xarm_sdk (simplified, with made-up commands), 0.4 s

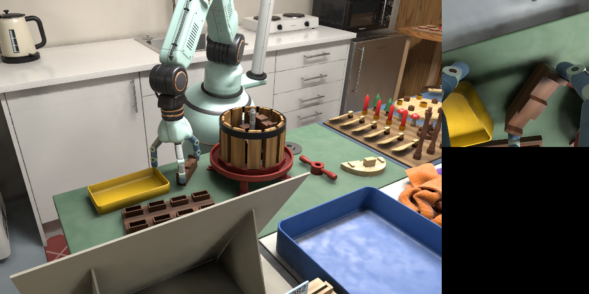R 300 -380 30, 3 3 -100, 74 67 4, 123, tips 0 -73 146, 60 31 147, -60 32 148. Base. Camera 1138 -778 576, -74 48 -47, 54 84 -1
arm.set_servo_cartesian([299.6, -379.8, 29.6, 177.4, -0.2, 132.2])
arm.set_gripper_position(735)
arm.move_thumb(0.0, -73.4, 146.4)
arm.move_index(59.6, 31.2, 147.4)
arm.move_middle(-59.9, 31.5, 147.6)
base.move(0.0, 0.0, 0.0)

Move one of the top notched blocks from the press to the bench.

arm.set_servo_cartesian([299.6, -379.5, 31.6, 177.4, -0.3, 132.3])
arm.set_gripper_position(759)
arm.move_thumb(0.0, -76.4, 146.4)
arm.move_index(62.0, 32.3, 147.3)
arm.move_middle(-62.2, 32.7, 147.5)
base.move(0.0, 0.1, 0.0)
